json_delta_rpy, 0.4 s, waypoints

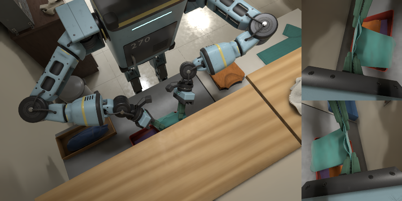R 429 -136 228, 57 55 -61, 73 0 68, 3. L 428 -38 225, 60 -49 -64, -73 1 -69, 3. Base. Camera 610 -234 1045, -35 13 -93, 47 88 -6

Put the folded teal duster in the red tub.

{"right": {"position": {"x": 27.9, "y": 0.3, "z": -21.9}, "rotation": {"roll": -0.4, "pitch": -6.4, "yaw": 0.2}, "grip": 0.03}, "left": {"position": {"x": 28.7, "y": -0.1, "z": -21.6}, "rotation": {"roll": 0.1, "pitch": -6.4, "yaw": 0.0}}, "base": {"forward": 0.1, "left": 0.0, "turn_left": 0.0}}
